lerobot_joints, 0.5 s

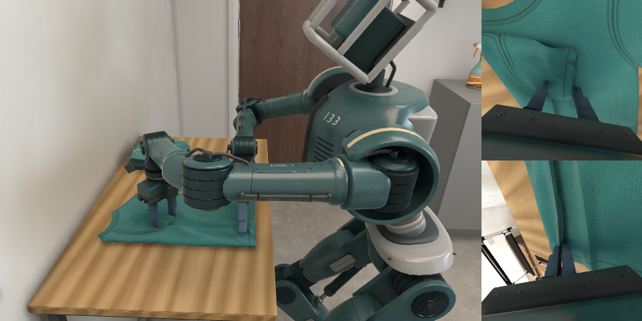R joints 66 34 -86 127 68 -52 91, 305 51 785, -1 67 -75, -1 -75 -67, 4. L joints 91 9 -102 72 -84 79 -152, 510 5 777, -1 -1 -100, -56 -83 1, 48. Torso joints 260. Base. Camera 284 824 1373, 3 -89 -46, -100 -4 1
{"right_j1.pos": 65.6, "right_j2.pos": 34.4, "right_j3.pos": -85.8, "right_j4.pos": 126.9, "right_j5.pos": 68.2, "right_j6.pos": -52.3, "right_j7.pos": 91.2, "right_grip.pos": 4, "left_j1.pos": 91.4, "left_j2.pos": 9.1, "left_j3.pos": -102.0, "left_j4.pos": 72.5, "left_j5.pos": -84.4, "left_j6.pos": 79.2, "left_j7.pos": -151.7, "left_grip.pos": 44, "t1.pos": 260.2, "forward.pos": 0.0, "left.pos": 0.0, "turn_left.pos": 0.0}

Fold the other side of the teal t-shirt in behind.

{"right_j1.pos": 66.1, "right_j2.pos": 34.3, "right_j3.pos": -85.2, "right_j4.pos": 127.3, "right_j5.pos": 68.4, "right_j6.pos": -52.9, "right_j7.pos": 92.3, "right_grip.pos": 22, "left_j1.pos": 93.0, "left_j2.pos": 9.3, "left_j3.pos": -101.0, "left_j4.pos": 73.0, "left_j5.pos": -83.4, "left_j6.pos": 80.7, "left_j7.pos": -150.9, "left_grip.pos": 43, "t1.pos": 260.2, "forward.pos": 0.0, "left.pos": 0.0, "turn_left.pos": 0.0}
